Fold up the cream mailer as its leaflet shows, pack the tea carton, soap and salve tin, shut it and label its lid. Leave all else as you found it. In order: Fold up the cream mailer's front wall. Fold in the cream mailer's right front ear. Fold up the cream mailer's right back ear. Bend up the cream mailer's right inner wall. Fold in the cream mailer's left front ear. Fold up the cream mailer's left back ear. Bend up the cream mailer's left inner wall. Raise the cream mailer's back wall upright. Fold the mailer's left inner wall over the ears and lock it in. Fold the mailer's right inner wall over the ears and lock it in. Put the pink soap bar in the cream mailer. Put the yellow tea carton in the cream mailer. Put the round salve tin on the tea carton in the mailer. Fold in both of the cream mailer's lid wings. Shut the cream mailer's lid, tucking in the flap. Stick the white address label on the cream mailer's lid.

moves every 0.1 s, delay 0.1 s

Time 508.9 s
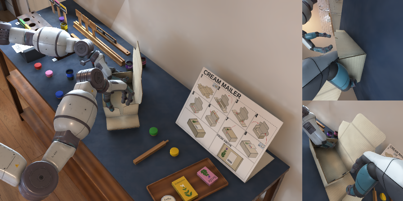C545 R463801544507600494575499566047t521525654i530589655m506597655e408764419 L465819606583552519482493598004t521455653i529430653m506431654e307774643

R501496528497481499500t500505500i500494500m500494500
R501498525497484499500t500505500i500494500m500494500
R500500514498491500500t500505500i500494500m500494500
Rt500505500i500494500m500494500
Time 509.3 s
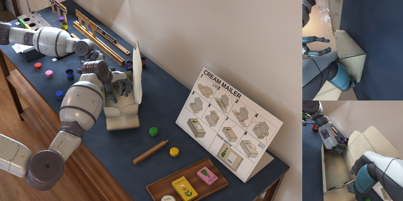C545 R463798554511599491556502583034t521531654i529582655m506589655e413761427 L465819606583552519482493598004t521455653i529430653m506431654e307774643

Rt500505500i500494500m500494500
R500500500500500500500t500505500i500494500m500494500 L500500500500500500500
Rt500505500i500494500m500494500 L500500500
Rt500505500i500494500m500494500
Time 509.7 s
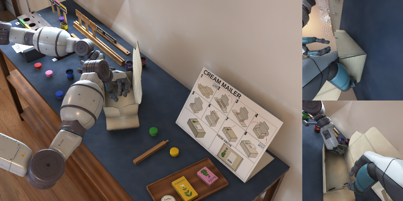C545 R463798554510599491556502583020t522538654i529574655m506581655e413760428 L465818606583553519482492598004t521455653i529430653m506431654e308774643

Rt500506500i500494500m500494500
Rt500506500i500493500m500494500
Rt500506499m500494499
Rt500506499m500494499
